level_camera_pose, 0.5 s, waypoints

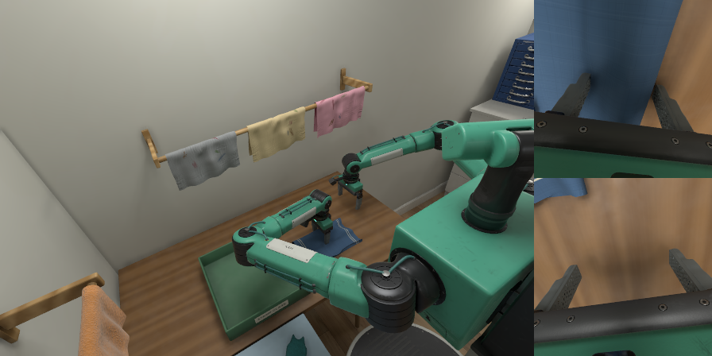R 276 883 945, -1 100 0, -47 -1 88, 110. L 118 934 791, 1 100 1, -46 0 89, 78. Base. Camera 1730, -8 60 80, 99 13 0
R569721486499600500453499588110 L530733448501600501454500589078 B500500500

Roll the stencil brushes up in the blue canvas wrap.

L529734449500600501454499589069
